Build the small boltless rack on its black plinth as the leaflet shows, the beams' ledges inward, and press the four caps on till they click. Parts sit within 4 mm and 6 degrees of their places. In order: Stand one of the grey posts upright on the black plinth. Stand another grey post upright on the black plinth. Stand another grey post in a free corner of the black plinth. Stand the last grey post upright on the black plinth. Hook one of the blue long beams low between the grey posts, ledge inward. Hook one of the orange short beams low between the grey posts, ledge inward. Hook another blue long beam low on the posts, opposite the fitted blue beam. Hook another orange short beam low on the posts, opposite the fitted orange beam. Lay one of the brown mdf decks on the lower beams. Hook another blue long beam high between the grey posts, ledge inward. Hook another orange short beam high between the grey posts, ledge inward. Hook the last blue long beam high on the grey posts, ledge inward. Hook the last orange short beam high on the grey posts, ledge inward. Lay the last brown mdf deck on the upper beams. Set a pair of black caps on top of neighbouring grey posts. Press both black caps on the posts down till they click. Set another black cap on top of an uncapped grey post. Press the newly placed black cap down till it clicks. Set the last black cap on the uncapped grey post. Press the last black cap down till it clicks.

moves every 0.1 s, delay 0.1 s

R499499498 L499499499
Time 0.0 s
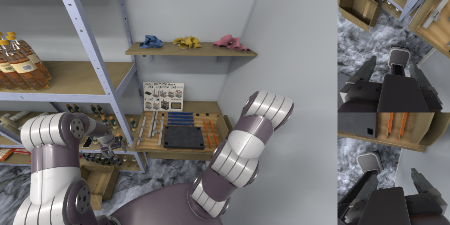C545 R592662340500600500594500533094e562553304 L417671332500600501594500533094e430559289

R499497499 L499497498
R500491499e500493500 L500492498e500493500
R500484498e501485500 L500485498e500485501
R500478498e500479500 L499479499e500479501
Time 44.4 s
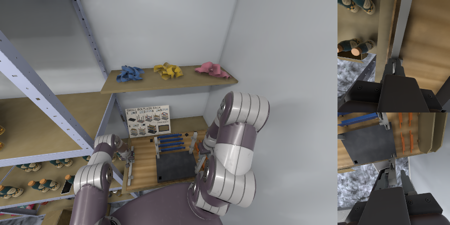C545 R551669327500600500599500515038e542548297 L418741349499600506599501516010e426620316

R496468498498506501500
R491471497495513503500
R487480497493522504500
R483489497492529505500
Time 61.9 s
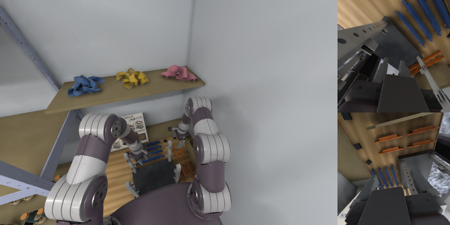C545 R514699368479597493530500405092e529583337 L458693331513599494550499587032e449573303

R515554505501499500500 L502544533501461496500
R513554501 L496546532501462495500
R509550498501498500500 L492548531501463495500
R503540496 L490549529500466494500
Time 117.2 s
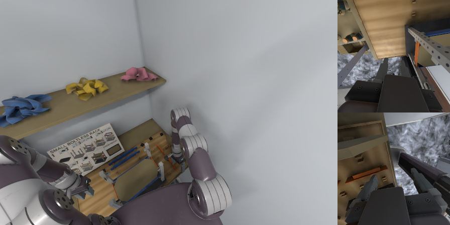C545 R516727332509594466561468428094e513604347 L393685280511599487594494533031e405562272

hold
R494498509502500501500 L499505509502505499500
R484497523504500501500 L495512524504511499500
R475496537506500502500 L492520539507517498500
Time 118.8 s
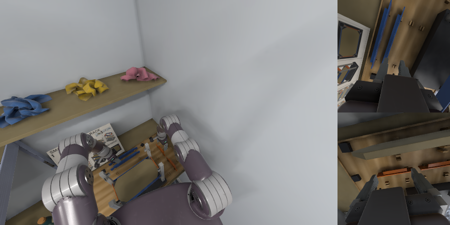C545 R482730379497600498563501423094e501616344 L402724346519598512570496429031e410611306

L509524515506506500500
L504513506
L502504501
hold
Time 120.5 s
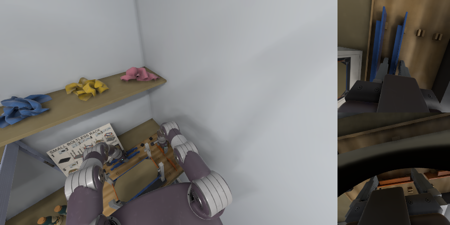C545 R482742379498600498563500423094e501629343 L407745354520597516563500423031e413632308

hold
R501498499500500500460 L501499499500500500469
R501498499500500500460
R501499499500500500460
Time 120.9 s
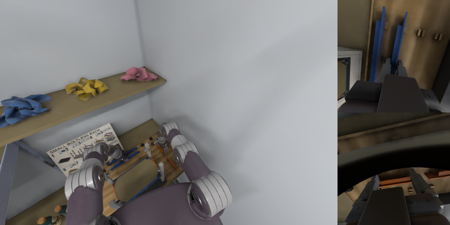C545 R482742379498600498563500423085e501629343 L407745354520597516563500423015e413632308

R501499499500500500490
R501499499500500500490
R500499499500500500490
hold
hold
R501499499
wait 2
L500485499
L500470499500499500500
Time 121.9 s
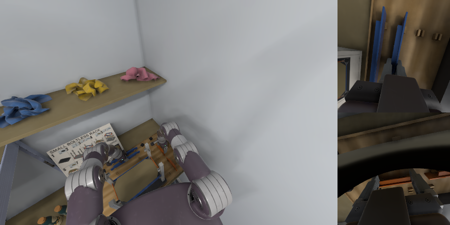C545 R482742379498600498563500423085e501629343 L407743354520597516563500423015e413629308

L502457498499493500500
L506450495497486500500
L510446492496476499500
L513446489495466499500
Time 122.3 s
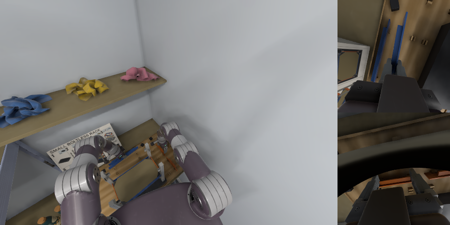C545 R482742379498600498563500423085e501629343 L409723353516597518578499437015e415608308

L515448487495461498500
L516451487495460498500
L516456485495459497500
L517461484495459497500
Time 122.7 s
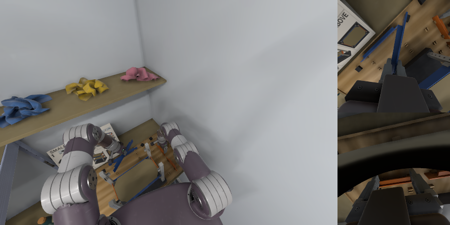C545 R482742379498600498563500423085e501629343 L414705349508598519599495484015e420590306

L518467482496460499500
L519471481496461500500
L519474481496462500500
L518477481496463501500
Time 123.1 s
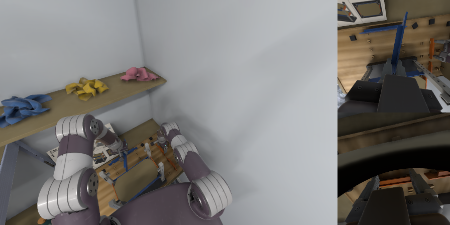C545 R482742379498600498563500423085e501629343 L422690341499599516588493547015e431570301

L518477480496462501500
L519477478495461501500
L519476478495460502500
L520476478496460502500
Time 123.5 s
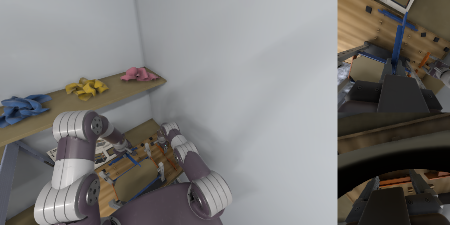C545 R482742379498600498563500423085e501629343 L430681333490599507549499587015e440562295

L520477477496460502500
L520477477496460502500
L519477477496460502500
L518478477496461502500
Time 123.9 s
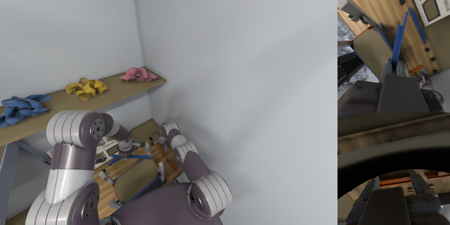C545 R482742379498600498563500423085e501629343 L439671324487599495492504600015e446555288

L513482478497463503500
L507487480498467505500
L499494485500473507500
L492501490501480508500
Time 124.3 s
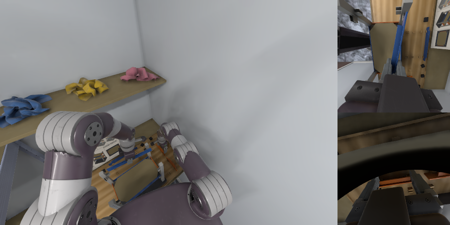C545 R482742379498600498563500423085e501629343 L442666316485598486446504584015e448552284

L489508496501489506500
L490514502501495504500
L494512503
hold
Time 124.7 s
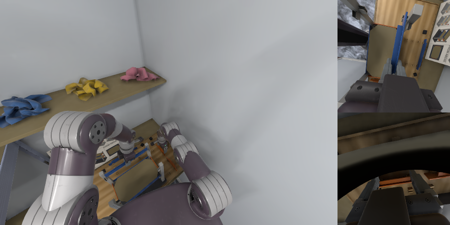C545 R482742379498600498563500423085e501629343 L438671316480597485437500578015e448556288

L500499499500500500500
hold
hold
hold
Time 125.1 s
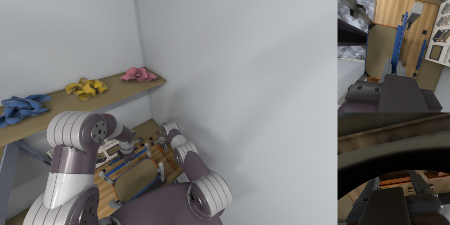C545 R482742379498600498563500423085e501629343 L438671316480597484437500578015e448556288

hold
L498501499501499501500e500499504
Re500502500 L496502499503497502500e499499505
L495502501502496501500
L495502504501497501500
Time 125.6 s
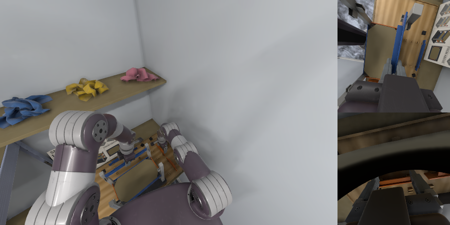C545 R482743379498600498563500423085e501629343 L437672316479597486435497576015e447556289

L497501505500498501500
L500501504500499500500
L502500503
L502499502501501500500
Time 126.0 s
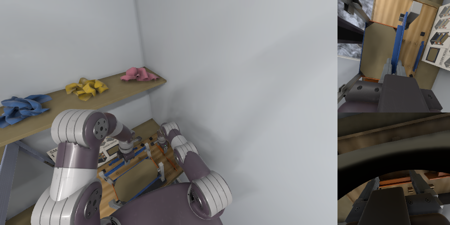C545 R482743379498600498563500423085e501629343 L436673319480597485433497574015e447557291

L500499503500503500500
L497500503500504500500
L497500502500503500500
L497500500500502500500
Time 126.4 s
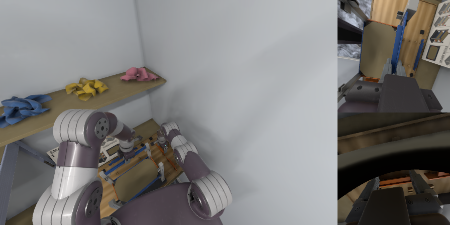C545 R482743379498600498563500423085e501629343 L435673320479597486436497577015e447558292

L498502499
L499503498
L500505499
L500506499
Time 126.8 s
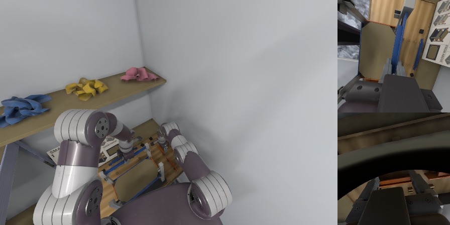C545 R482743379498600498563500423085e501629343 L434674320479597486437497577015e446558292

L500504499
hold
L500500498
hold
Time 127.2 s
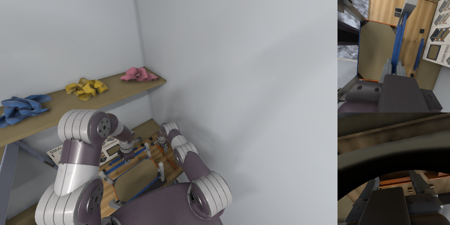C545 R482743379498600498563500423085e501629343 L434676320479597486437497577015e446559293

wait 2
L501502499
L501506499
L500506499
L500503499501501500513
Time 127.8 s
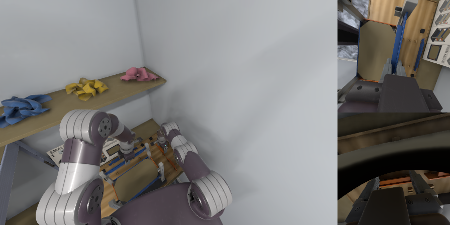C545 R482743379498600498563500423085e501629343 L434678320479597486437497577015e446561294

L500501499
L500500499500500500500
hold
hold
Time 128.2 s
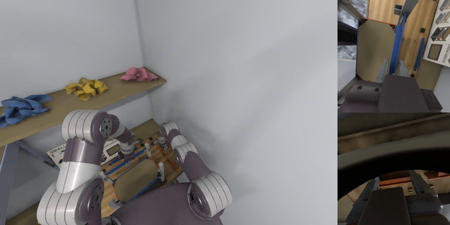C545 R482743379498600498563500423085e501629343 L434679320479597487437497578028e446561295

hold
R500496499 L501497499
R500484499 L503487500
R500470499501499500500 L505477502501500499500
R496456499500494500500 L503475507503500497500
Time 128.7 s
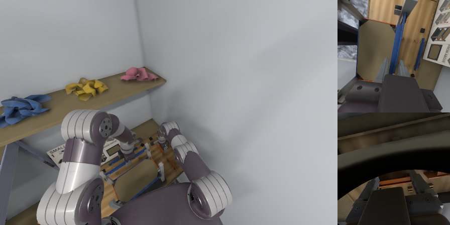C545 R482738379498600499563501423085e501622343 L435675321479597487437497578028e447558292

R492447498500486500500 L498480512504500494500
R485441499500475500500 L491490518506500491500
R480439500500466499500 L486499523508500489503
R477439500499460499500 L481511528509500488500
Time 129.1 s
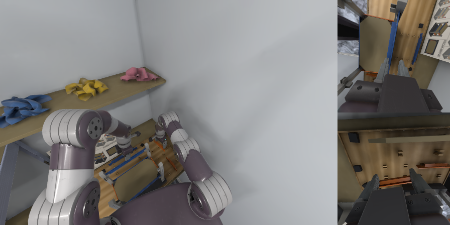C545 R477716379498600500582502442085e498602341 L433669328489599494437497577030e441556290

R477441497499458500500 L478523531509500487500
R476445491500457500500 L477534531508500489500
R475449485500457500500 L476542530508500491500
R474454477500457499500 L477546529507500492500
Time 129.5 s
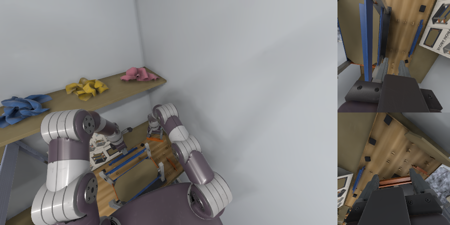C545 R468692377499600500600501500085e495585333 L424680341506600506436499577031e429568299

R473457471500457499500 L477548528507500492500
R473459467499457499500 L477549526506500494500
R474460466499457499500 L477549526504500496500
R476462465500457500500 L479550526503500498500
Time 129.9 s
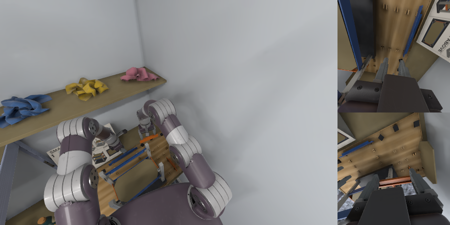C545 R457675365500600500581500559085e491573322 L413701353516598513436500577031e418590309

R480465464500457500500 L481551525503500499500
R486468461499456499500 L483551523503500499500
R492473459499456499500 L487549521503500498500
R501480456500457499500 L495541514
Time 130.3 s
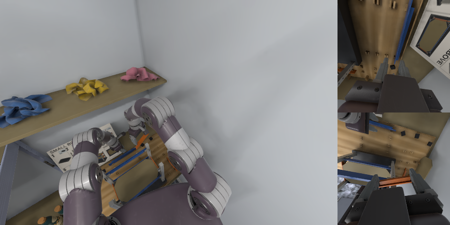C545 R449662352501600501537499593085e491564313 L405720362518597515437500578031e414610312

R511488453500457499500 L501530507
R520497451499457499500 L504515503
R527506452499459499500 L504505500
R531515460499464498500
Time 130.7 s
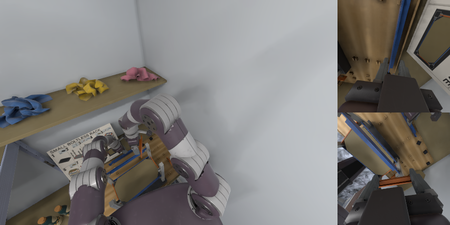C545 R453657333500600503475497597085e495554301 L404733367520597517437500577031e413628312

R531522472499471498500
R524524487499483498500
R516521498500493499500
R509512501
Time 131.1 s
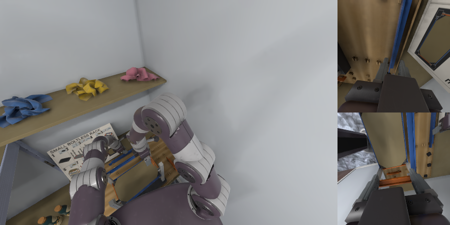C544 R464666322502600503438499579085e496552298 L404733367520597517437499577031e413628313

hold
R502499498500500500500
R501498498
hold
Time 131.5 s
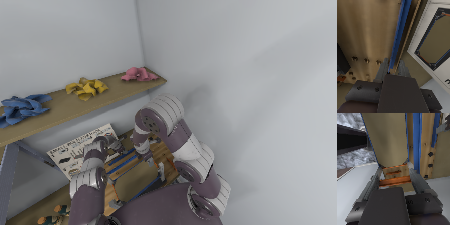C545 R466669322502600503437499578085e495553299 L404733367520597517437499577031e413628312

hold
hold
hold
R504501499500503501500 L503507501
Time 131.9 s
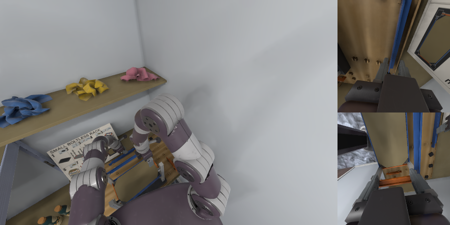C545 R466669322502600503437499578085e495553299 L404733367520597517437499577031e413628312

R506502500500506501500 L505516503
R508502503500507501500 L506519503
R508502505500506500500 L506517503500500500500
R506502505500504500500 L505516502
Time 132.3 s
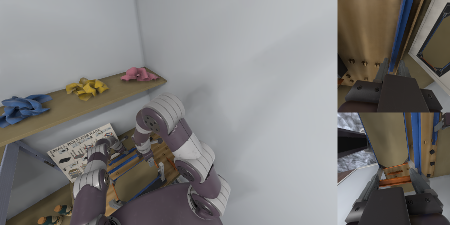C545 R468670323501600502443499582085e496553301 L405740369520597517437500577031e415639311

R503501504500502500500 L504515502
R501500503500500500500 L503508501
R501499502501498500500 L502502499501500500469
R503499501501495500500
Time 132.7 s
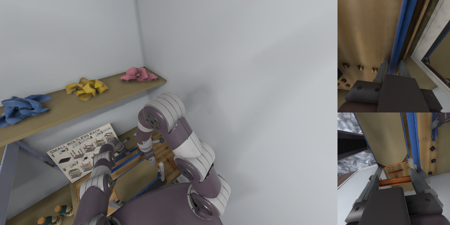C545 R469671325501600502445499584085e496554302 L407745369520597516437500577031e417648308

R505500501500493500500
R505501501500493500500
R504501500500495500500
R503502499
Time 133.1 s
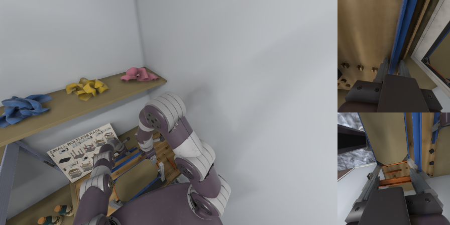C545 R470671326501600503438499578085e497554303 L407745369520596517437500578018e417648308

R502503498
R501505499
R501506499
R501505499
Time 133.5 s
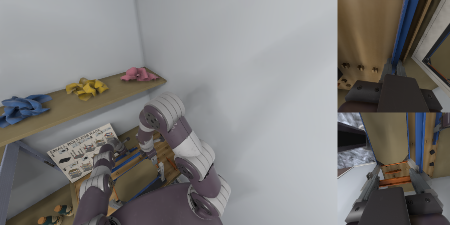C544 R470673326501600502437499577085e495555304 L407745369520596517437500578015e417648309

hold
hold
hold
R501503499
R501507499
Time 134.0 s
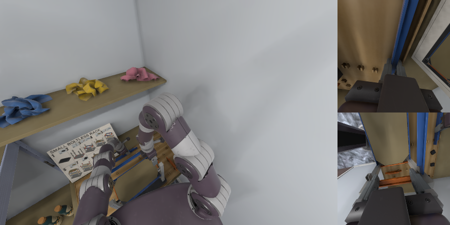C545 R470674326501600503437499577085e495556304 L407745369520596517437500578015e417648309

R501507500
R501504500500500500510
R501502499500500500506
hold
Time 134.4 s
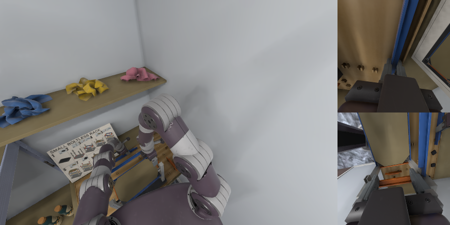C545 R470677326501600502437499577093e494557305 L407745369520596517437500578015e417648309

hold
L500496500
L500485500
R500497499 L500470500
